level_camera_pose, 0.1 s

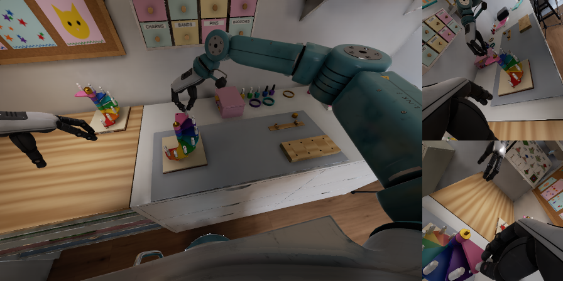R -92 330 411, -7 100 4, -100 -7 -4, 1, tips 16 38 124, 24 53 125, 6 54 125. L -371 306 212, 0 100 0, -68 0 -73, 96, tips 15 12 123, 21 -106 124, 4 -106 125. Base. Head -12 52. Camera 537, 0 79 62, 100 0 0
R477582353493600504400493496001t500500500i500500500m500500500 L407576303500600500432500427096t500500500i500500500m500500500 B500500500 E500500

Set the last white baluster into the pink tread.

R477584353493600504400493496000t500502499i500499500m500499499
